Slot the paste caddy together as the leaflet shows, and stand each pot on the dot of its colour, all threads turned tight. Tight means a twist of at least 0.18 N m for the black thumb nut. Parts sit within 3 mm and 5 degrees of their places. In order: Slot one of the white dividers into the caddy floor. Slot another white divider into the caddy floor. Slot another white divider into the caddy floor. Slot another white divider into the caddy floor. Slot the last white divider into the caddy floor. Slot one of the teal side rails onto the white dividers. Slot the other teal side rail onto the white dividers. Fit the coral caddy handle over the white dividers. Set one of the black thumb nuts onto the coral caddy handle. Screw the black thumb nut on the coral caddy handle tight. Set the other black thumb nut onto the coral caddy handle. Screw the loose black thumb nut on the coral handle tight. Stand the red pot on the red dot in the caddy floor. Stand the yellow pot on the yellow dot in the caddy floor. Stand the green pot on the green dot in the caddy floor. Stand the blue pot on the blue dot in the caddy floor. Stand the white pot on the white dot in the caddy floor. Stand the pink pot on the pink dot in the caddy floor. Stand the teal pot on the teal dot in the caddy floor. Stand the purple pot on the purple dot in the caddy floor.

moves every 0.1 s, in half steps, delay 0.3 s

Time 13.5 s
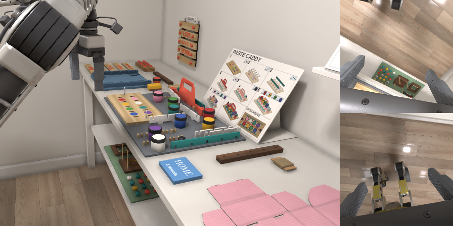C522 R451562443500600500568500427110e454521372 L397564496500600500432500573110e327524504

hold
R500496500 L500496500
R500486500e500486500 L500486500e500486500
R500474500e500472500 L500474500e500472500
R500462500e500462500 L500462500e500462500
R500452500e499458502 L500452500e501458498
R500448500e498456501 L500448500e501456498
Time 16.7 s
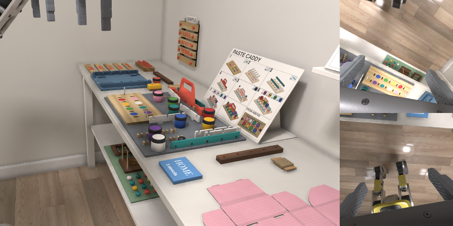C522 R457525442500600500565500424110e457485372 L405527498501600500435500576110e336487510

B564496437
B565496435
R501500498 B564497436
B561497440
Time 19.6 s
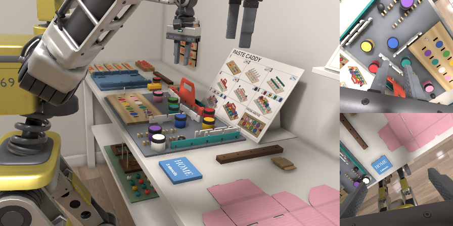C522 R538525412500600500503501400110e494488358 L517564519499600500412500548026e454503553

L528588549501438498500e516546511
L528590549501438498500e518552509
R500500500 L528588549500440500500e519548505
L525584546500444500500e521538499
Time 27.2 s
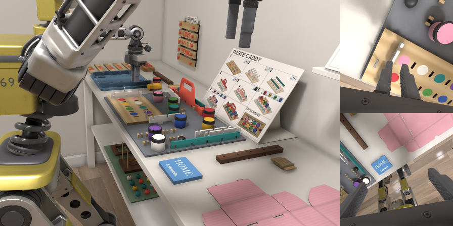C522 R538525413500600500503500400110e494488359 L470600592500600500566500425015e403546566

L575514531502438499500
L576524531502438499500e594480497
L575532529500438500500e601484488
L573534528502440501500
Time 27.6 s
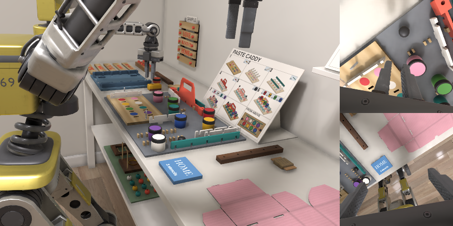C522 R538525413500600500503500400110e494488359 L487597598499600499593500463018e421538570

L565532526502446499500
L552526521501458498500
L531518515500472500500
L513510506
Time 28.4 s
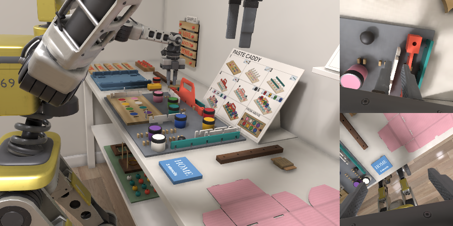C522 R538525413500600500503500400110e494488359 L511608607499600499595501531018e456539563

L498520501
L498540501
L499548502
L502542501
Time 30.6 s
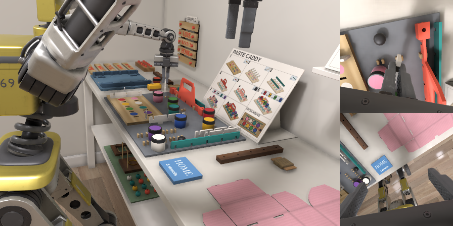C522 R538525413500600500503500400110e494488359 L502603600500600501600500494005e440536568

L451508458500560500500
L451518458499560502500
L451528458499560502500
L453532460498560501500
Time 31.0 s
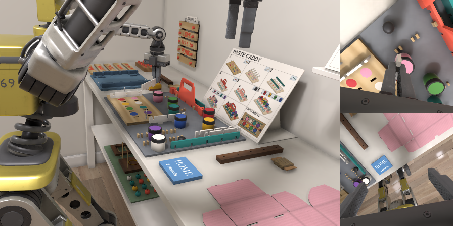C522 R538525413500600500503500400110e494488359 L491601591501600501587500450005e424538570

L456534463498556499500
L465534470500544500500
L475534479500528500500
L488526491500514500500
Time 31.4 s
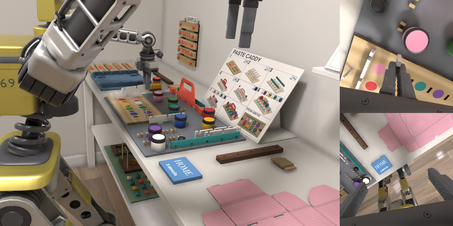C522 R538525413500600500503500400110e494488359 L481607582500600500556500417005e412542569

L496516499
L500508500
L502504501
hold
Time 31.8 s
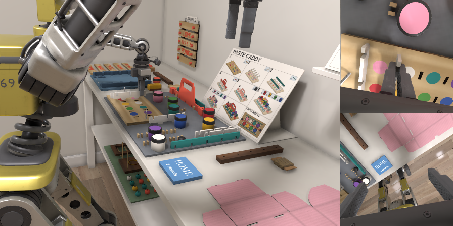C522 R538525413500600500503500400110e494488359 L476613579500600501540500408005e406544568

hold
L500500500
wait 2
L500504500498500501500
L501506498
L500508500
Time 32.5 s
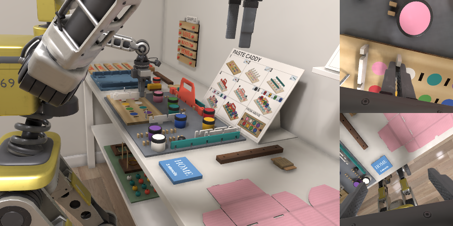C522 R538525413500600500503500400110e494488359 L477614579500600501540500408005e407544568

L500510500
L499508502
L498506501
L498506499
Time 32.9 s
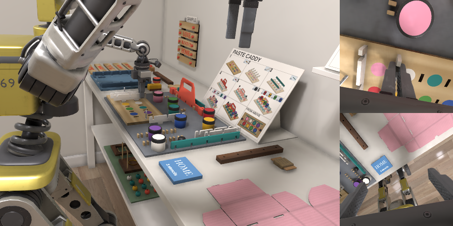C522 R538525413500600500503500400110e494488359 L477615579500600500540500408005e407544568

L500506500
L500506500
L500506500
hold
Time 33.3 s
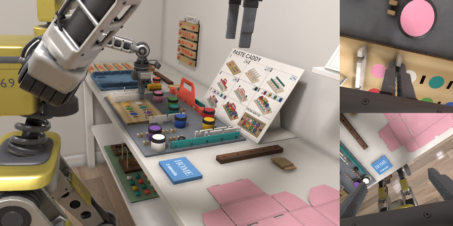C522 R538525413500600500503500400110e494488359 L477617579500600500540500408005e408544568

L500502500
hold
hold
L500502500500500500510
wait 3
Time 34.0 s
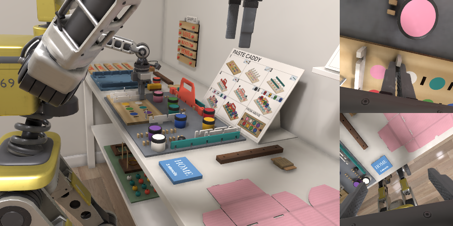C522 R538525413500600500503500400110e494488359 L477617579500600500540500408005e408544568

L501484498
L501456498
L508434486
L521422462
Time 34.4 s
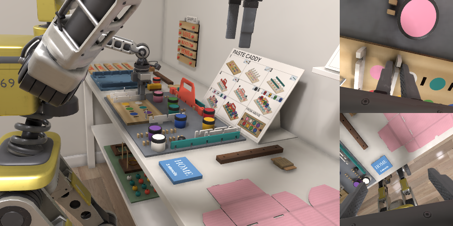C522 R538525413500600500503500400110e494488359 L477618579500600500540500408015e408544568

L536438437500500500504
L546472417
L553500407
Re500498500 L554512401e575472508
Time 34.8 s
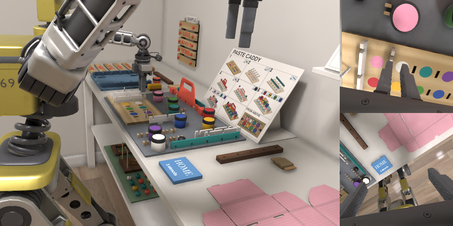C522 R538525413500600500503500400110e494488359 L479605575500600500540500408015e407544568

L554516401500500500503
L553514405
L551518404
L553516405
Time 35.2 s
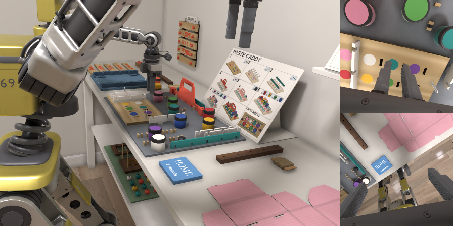C522 R538525413500600500503500400110e494488359 L489603555500600500540500408019e419539570

L549514414e591480479
L537510431e572484478
L524508457e546490484
L511508482e518502495
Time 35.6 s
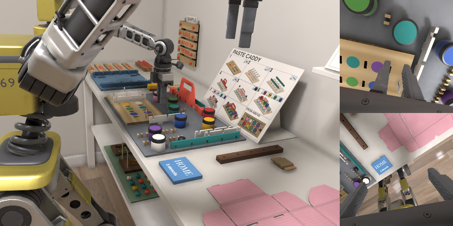C522 R538525413500600500503500400110e494488359 L501606535500600501540501408022e440534568

Le502504501
hold
hold
hold
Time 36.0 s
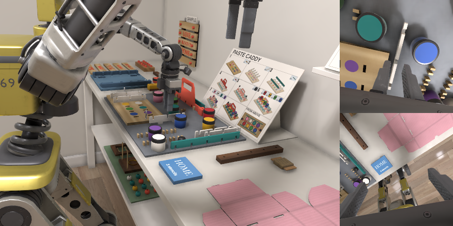C522 R538525413500600500503500400110e494488359 L507608524500600500540500408022e451532565

hold
L500518500
L500536500
L500542500
L500536500
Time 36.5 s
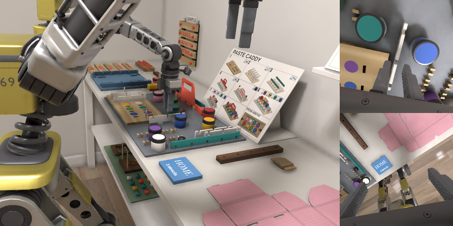C522 R538525413500600500503500400110e494488359 L507608524500600500540500408022e451532565

L500520500
L500506500
L500500500
L500500500500500500478
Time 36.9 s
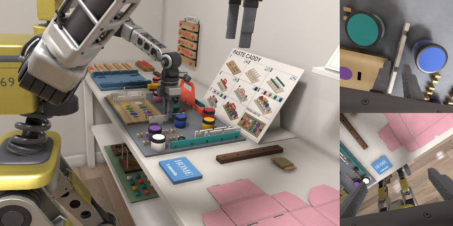C522 R538525413500600500503500400110e494488359 L507616524500600500540500408022e453535564

hold
hold
hold
hold
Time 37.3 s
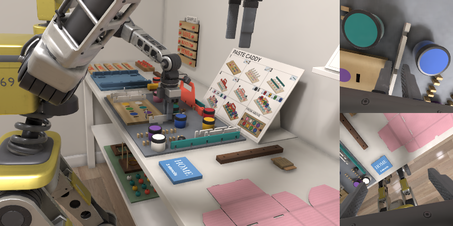C522 R538525413500600500503500400110e494488359 L507617524500600500540500408018e453536564

hold
L499470502
L495442505
L472430519
L446438537
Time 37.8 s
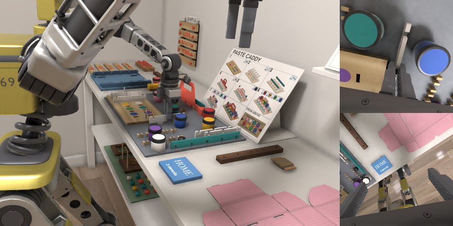C522 R538525413500600500503500400110e494488359 L507616524500600500540500408005e453536564

L428468553
L417500560
L415524562
L418536556
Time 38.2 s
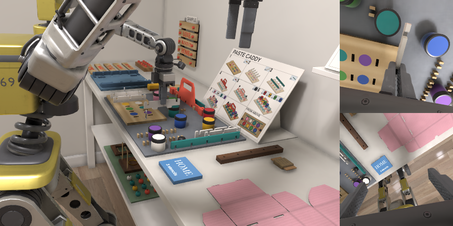C522 R538525413500600500503500400110e494488359 L499603530501600500540500408005e442533568

L433536546
L453530535
L474522518
L492514506
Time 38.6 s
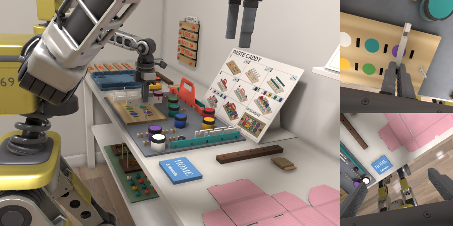C522 R538525413500600500503500400110e494488359 L483607541500600500540500408005e418540570

L500508500
hold
hold
hold
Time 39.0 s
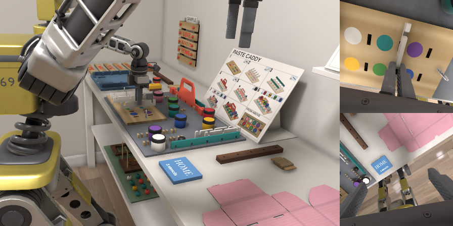C522 R538525413500600500503500400110e494488359 L476612546500600500540500408005e409543568

L500504500
L500510500
L500510500
L502508501
L500508500
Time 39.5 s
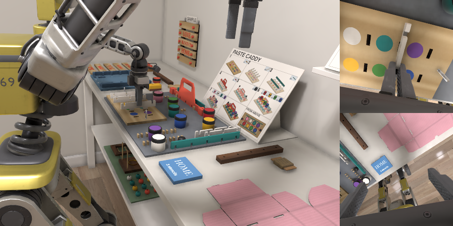C522 R538525413500600500503500400110e494488359 L476613546500600500540500408005e410543568

L500510500
L500510500
L500510500
hold
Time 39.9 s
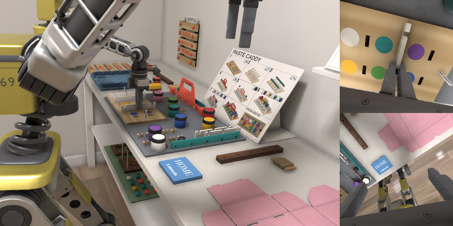C522 R538525413500600500503500400110e494488359 L477615546500600500540500408005e410543569

hold
hold
L500504500500500500510
hold
hold
